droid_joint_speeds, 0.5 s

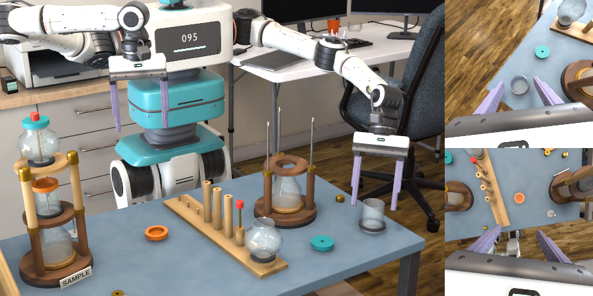R joints 131 55 -113 115 -64 92 74, 380 -249 258, -1 0 -100, -31 -95 0, 100. L joints 81 25 -87 40 -76 59 -39, 715 197 71, 33 -37 -87, -74 -67 0, 81. Torso joints 392. Base. Camera 1709 -756 779, -81 44 -39, 49 87 -2

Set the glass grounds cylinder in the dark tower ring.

[0.00, 0.00, 0.00, 0.00, 0.00, 0.00, 0.00, 0.22, -0.01, 0.02, -0.01, 0.03, -0.01, -0.03, 0.01, 0.68, 0.000, 0.000, 0.000, 0.000]
